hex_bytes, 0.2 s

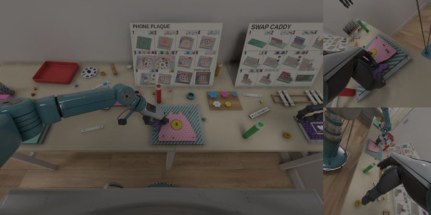R 490 399 195, 0 100 0, -94 0 34, 96, tips 15 -12 123, 21 106 124, 4 106 125. L -24 591 291, 3 100 -3, -100 4 3, 13, tips 18 -28 106, 18 -66 108, 6 -45 63. Base. Head 0 57. Camera 1389, 0 84 54, 100 0 0

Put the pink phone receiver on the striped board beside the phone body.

8008008008008008000008008008008008008008008008007A087A6E78007FD7D7B737EC86C8067F27917FA800802838800800800800800
